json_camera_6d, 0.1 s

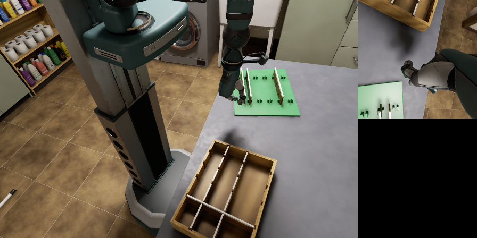R 207 -87 798, 51 24 83, -59 80 13, 0, tips 52 66 103, 21 57 127, 5 40 64. Base. Camera 671, -11 -67 -73
{"arm": {"position": [0.207, -0.087, 0.798], "rotation": [0.630, 0.555, -0.544, -0.589, 0.797, 0.131], "gripper": 0.000, "thumb": [0.052, 0.066, 0.103], "index": [0.021, 0.057, 0.127], "middle": [0.005, 0.040, 0.064]}, "base": [0.000, 0.000, 0.000]}

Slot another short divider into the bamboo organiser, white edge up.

{"arm": {"position": [0.226, -0.138, 0.841], "rotation": [0.804, 0.416, -0.426, -0.451, 0.892, 0.019], "gripper": 0.000, "thumb": [0.052, 0.065, 0.103], "index": [0.021, 0.057, 0.127], "middle": [0.005, 0.040, 0.064]}, "base": [0.000, 0.000, 0.000]}
